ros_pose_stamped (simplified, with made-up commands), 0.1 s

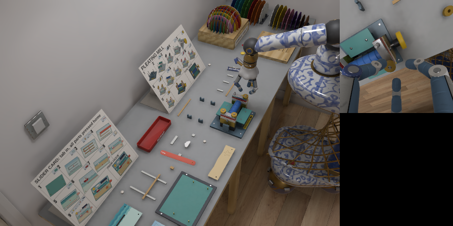R 350 330 157, 1 0 -100, -83 -56 0, 39, tips 0 -28 147, 24 14 147, -24 14 146. Base. Camera -49 1470 1290, 42 -54 -73, -84 -53 -9
pose: {position: {x: 0.3501, y: 0.3298, z: 0.1569}, orientation: {x: 0.884, y: -0.467, z: 0.004, w: 0.000}}
gripper: {position: 0.0394}
thumb: {thumb_x: 0.0000, thumb_y: -0.0283, thumb_z: 0.1469}
index: {index_x: 0.0237, index_y: 0.0139, index_z: 0.1467}
middle: {middle_x: -0.0236, middle_y: 0.0140, middle_z: 0.1464}
base: {forward: 0.0000, left: 0.0000, turn_left: 0.000}

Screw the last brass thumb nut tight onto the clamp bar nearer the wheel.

pose: {position: {x: 0.3553, y: 0.3028, z: 0.1546}, orientation: {x: 0.938, y: -0.348, z: 0.002, w: 0.004}}
gripper: {position: 0.0400}
thumb: {thumb_x: 0.0000, thumb_y: -0.0285, thumb_z: 0.1469}
index: {index_x: 0.0241, index_y: 0.0140, index_z: 0.1467}
middle: {middle_x: -0.0239, middle_y: 0.0141, middle_z: 0.1464}
base: {forward: 0.0000, left: -0.0001, turn_left: 0.000}
